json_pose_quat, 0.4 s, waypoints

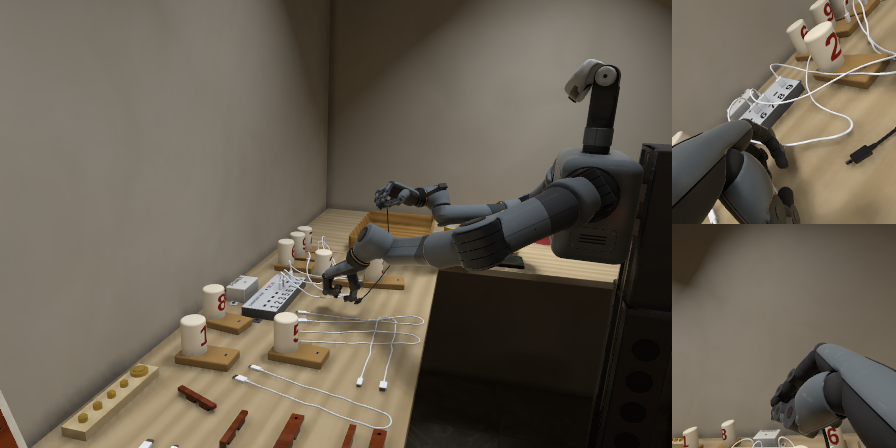R 609 -106 259, 32 87 -37, 83 -7 56, 0, tips 18 41 123, 24 50 125, 6 58 125, -14 43 56. L 645 184 41, -1 0 -100, -98 18 1, 11, tips 18 -27 108, 26 -66 109, 6 -44 75, -13 -40 67. Base. Camera 224 1406 607, 33 -91 -26, -94 -34 3
{"right": {"position": [0.609, -0.106, 0.259], "rotation": [0.158, -0.494, -0.663, -0.540], "gripper": 0.000, "thumb": [0.018, 0.041, 0.123], "index": [0.024, 0.050, 0.125], "middle": [0.006, 0.058, 0.125], "ring": [-0.014, 0.043, 0.056]}, "left": {"position": [0.645, 0.184, 0.041], "rotation": [0.004, 0.639, -0.769, -0.003], "gripper": 0.011, "thumb": [0.018, -0.027, 0.108], "index": [0.026, -0.066, 0.109], "middle": [0.006, -0.044, 0.075], "ring": [-0.013, -0.040, 0.067]}, "base": [0.000, 0.000, 0.000]}

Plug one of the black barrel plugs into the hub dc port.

{"right": {"thumb": [0.020, 0.062, 0.114], "index": [0.023, 0.039, 0.120], "middle": [0.006, 0.045, 0.119]}, "left": {"index": [0.025, -0.066, 0.109], "ring": [-0.013, -0.041, 0.066]}}
